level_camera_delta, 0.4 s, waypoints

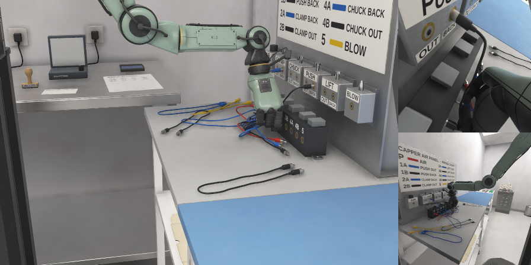R 211 445 1384, 6 93 36, 14 35 -93, 0, tips 21 44 128, 25 67 131, 8 54 75, -13 51 67. Base. Camera 477, 0 32 95, 100 1 0

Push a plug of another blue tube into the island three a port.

R509498502499501500501t505522488i505479486m500500500r500500500 B500500500
